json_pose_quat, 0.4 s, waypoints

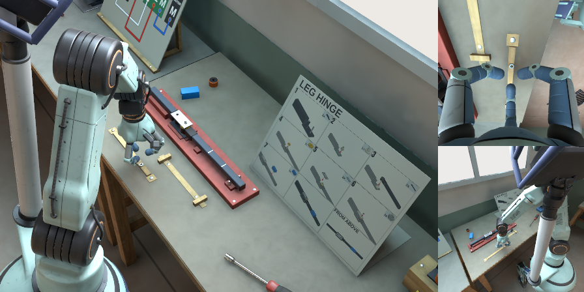R 190 293 890, 0 -1 -100, -97 24 -1, 26, tips 0 -21 132, 18 10 132, -19 10 132. Base. Camera 2 -694 1996, 27 62 -74, 92 -39 1
{"arm": {"position": [0.190, 0.293, 0.890], "rotation": [0.003, 0.615, -0.789, 0.007], "gripper": 0.026, "thumb": [0.000, -0.021, 0.132], "index": [0.018, 0.010, 0.132], "middle": [-0.019, 0.010, 0.132]}, "base": [0.000, 0.000, 0.000]}

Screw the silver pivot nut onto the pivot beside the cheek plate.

{"arm": {"position": [0.190, 0.292, 0.881], "rotation": [0.004, 0.613, -0.790, 0.005], "gripper": 0.027, "thumb": [0.000, -0.021, 0.131], "middle": [-0.018, 0.011, 0.132]}}
